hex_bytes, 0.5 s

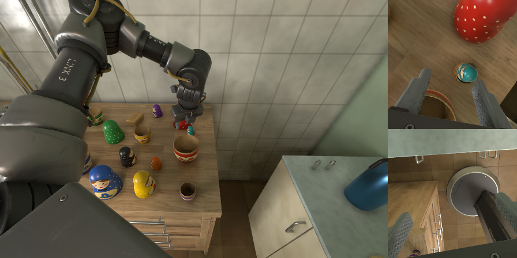R 363 263 55, 0 100 0, 14 0 -99, 110. L -38 447 515, -14 93 34, 91 -1 40, 55. Base. Head 31 43. Camera 564, 0 68 73, 100 0 0

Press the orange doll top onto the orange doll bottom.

80080080080080080000067F45370380B3A48037F5800800800800800
